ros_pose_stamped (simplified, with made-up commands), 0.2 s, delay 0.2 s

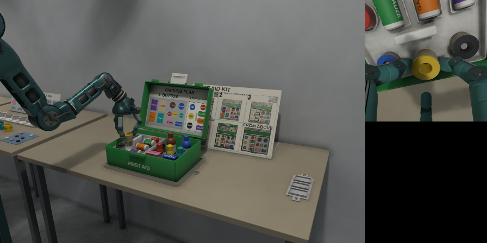R 395 324 912, 1 0 -100, -95 -32 -1, 54, tips 0 -29 152, 24 14 154, -42 24 153. Base. Camera 680 -907 1391, -3 94 -33, 100 3 -3
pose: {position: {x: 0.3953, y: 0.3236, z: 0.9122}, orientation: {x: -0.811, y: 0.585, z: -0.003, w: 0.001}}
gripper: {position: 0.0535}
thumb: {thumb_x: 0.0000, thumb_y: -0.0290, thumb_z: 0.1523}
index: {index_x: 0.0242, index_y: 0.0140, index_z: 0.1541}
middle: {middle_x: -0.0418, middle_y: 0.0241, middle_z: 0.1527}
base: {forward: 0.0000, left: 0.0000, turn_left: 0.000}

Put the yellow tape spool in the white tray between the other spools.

pose: {position: {x: 0.3982, y: 0.3246, z: 0.9057}, orientation: {x: -0.813, y: 0.582, z: -0.008, w: -0.009}}
gripper: {position: 0.0390}
thumb: {thumb_x: 0.0000, thumb_y: -0.0243, thumb_z: 0.1509}
index: {index_x: 0.0200, index_y: 0.0120, index_z: 0.1524}
middle: {middle_x: -0.0420, middle_y: 0.0244, middle_z: 0.1527}
